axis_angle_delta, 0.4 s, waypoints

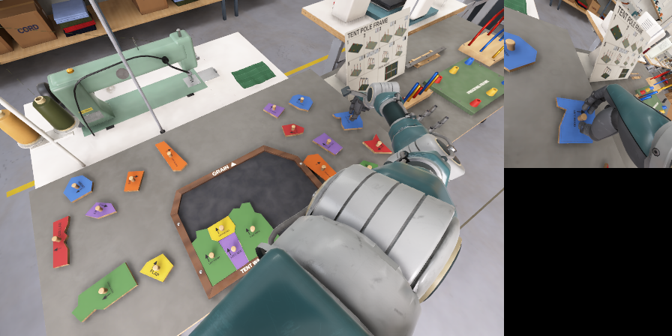R 272 -793 36, 0 0 -100, 51 -86 0, 23, tips 15 28 124, 24 65 125, 6 66 125, -10 41 66, -22 39 60. Base. Head -44 59. Camera 99 -55 697, 37 -35 -86, -70 -72 0

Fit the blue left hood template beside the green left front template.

position: 0.0 0.0 -1.0; rotation: -0.98 0.18 0.07 0.1; gripper: 1.0; thumb: 0.0 0.6 0.0; index: 0.0 -0.6 0.0; middle: 0.0 -0.9 0.0; ring: 0.0 0.0 0.0; little: 0.0 0.0 0.0
base: 0.0 0.0 0.0
